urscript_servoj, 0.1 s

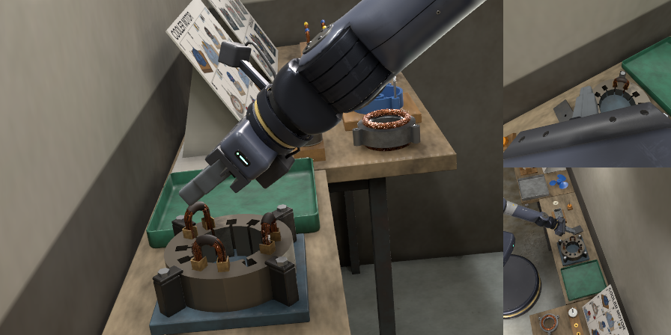R joints -22 26 100 -92 5 -85, 592 198 159, 78 22 -59, 28 -96 1, 0. Torso joints 469. Camera 134 687 446, 56 -74 -37, -82 -56 -14
servoj([-0.3913, 0.4580, 1.7469, -1.6080, 0.0892, -1.4773])
rq_move(255)
set_torso([0.469])

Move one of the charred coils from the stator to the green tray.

servoj([-0.3921, 0.4587, 1.7526, -1.6885, 0.0917, -1.3969])
